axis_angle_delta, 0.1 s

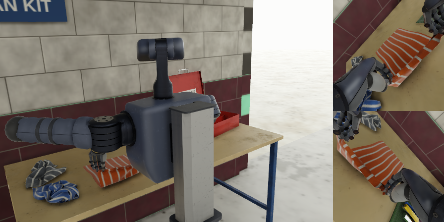R 425 -103 95, -4 0 -100, 97 23 -4, 0, tips 16 46 122, 19 59 125, 4 56 124, -13 53 122, -28 55 109. L 438 112 101, -4 0 -100, -96 27 4, 0, tips 15 -46 121, 21 -58 125, 5 -55 123, -12 -53 121, -28 -55 109. Base. Camera -733 539 697, 79 -56 -25, -58 -81 -4

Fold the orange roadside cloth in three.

right position: 1.7 -0.1 0.6; rotation: 0.09 1.00 0.00 2.0; gripper: 0.0; thumb: 0.3 2.1 -1.1; index: 0.0 -1.8 -0.7; middle: 0.1 -0.6 -0.3; ring: 0.0 0.0 0.0; little: 0.0 0.0 0.0
left position: 1.3 0.0 0.4; rotation: -0.23 0.97 0.00 1.6; gripper: 0.0; thumb: 0.4 -2.0 -1.0; index: -0.1 1.5 -0.6; middle: 0.0 0.4 -0.2; ring: 0.0 0.0 0.0; little: 0.0 0.0 0.0
base: 0.0 0.0 0.0
